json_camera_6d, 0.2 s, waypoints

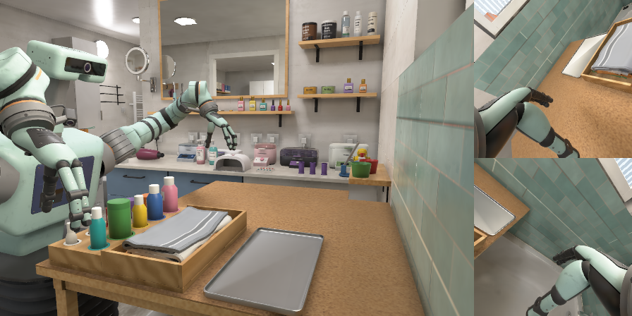R -230 72 428, 0 99 13, 79 8 -60, 81, tips 13 -11 103, 18 89 104, 4 90 106. L -58 -38 1054, 0 99 13, -82 -7 56, 81, tips 12 11 103, 18 -89 104, 3 -90 106. Base. Camera 307, 0 -99 -14
{"right": {"position": [-0.230, 0.072, 0.428], "rotation": [0.607, -0.106, 0.788, 0.795, 0.078, -0.602], "gripper": 0.081, "thumb": [0.013, -0.011, 0.103], "index": [0.018, 0.089, 0.104], "middle": [0.004, 0.090, 0.106]}, "left": {"position": [-0.058, -0.038, 1.054], "rotation": [-0.566, 0.106, -0.818, -0.825, -0.071, 0.561], "gripper": 0.081, "thumb": [0.012, 0.011, 0.103], "index": [0.018, -0.089, 0.104], "middle": [0.003, -0.090, 0.106]}, "base": [0.000, 0.000, 0.000]}

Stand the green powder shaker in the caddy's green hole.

{"done": true}
